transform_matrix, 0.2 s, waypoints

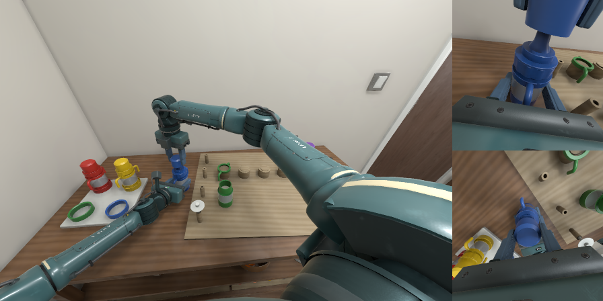R 594 -160 977, 0 1 -100, -84 -55 0, 47. L 596 -159 866, 63 -72 -30, -76 -66 -1, 57. Base. Head -35 34. Camera 103 -50 1335, 68 -47 -56, -57 -82 0
right matrix: 0.545 -0.838 -0.001 0.594 -0.838 -0.545 0.009 -0.160 -0.008 -0.003 -1.000 0.977; gripper: 0.047
left matrix: 0.191 -0.755 0.627 0.596 -0.235 -0.655 -0.718 -0.159 0.953 -0.010 -0.302 0.866; gripper: 0.057
base: 0.000 0.000 0.000
head: -0.607 0.592

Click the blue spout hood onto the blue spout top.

right matrix: 0.545 -0.839 0.007 0.595 -0.839 -0.545 0.007 -0.160 -0.002 -0.010 -1.000 0.963; gripper: 0.042
left matrix: 0.190 -0.755 0.627 0.595 -0.235 -0.655 -0.718 -0.159 0.953 -0.011 -0.302 0.866; gripper: 0.047
head: -0.606 0.592
